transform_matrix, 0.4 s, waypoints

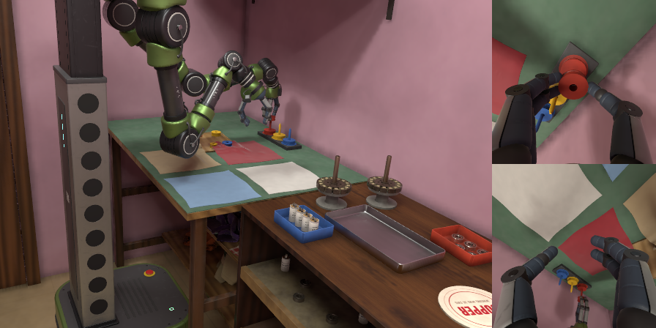R 485 -115 983, 20 2 -98, -77 62 -15, 49, tips 0 -34 145, 12 33 146, -12 33 146. L 759 207 897, 0 0 -100, 87 49 0, 35, tips 0 27 145, 12 -25 146, -12 -26 146. Base. Camera -405 -1582 1445, 47 81 -35, 87 -48 6
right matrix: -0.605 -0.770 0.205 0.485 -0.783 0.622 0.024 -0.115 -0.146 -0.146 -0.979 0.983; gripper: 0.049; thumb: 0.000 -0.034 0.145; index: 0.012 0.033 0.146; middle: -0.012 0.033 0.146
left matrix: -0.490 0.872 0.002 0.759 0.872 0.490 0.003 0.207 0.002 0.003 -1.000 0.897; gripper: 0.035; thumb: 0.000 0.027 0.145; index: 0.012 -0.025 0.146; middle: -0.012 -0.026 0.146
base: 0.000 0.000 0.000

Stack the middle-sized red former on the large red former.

right gripper: 0.050; index: 0.012 0.033 0.147; middle: -0.012 0.033 0.147
left matrix: -0.490 0.872 0.002 0.759 0.872 0.490 0.003 0.207 0.002 0.003 -1.000 0.887; gripper: 0.020; thumb: 0.000 0.015 0.141; index: 0.012 -0.016 0.143; middle: -0.012 -0.016 0.143
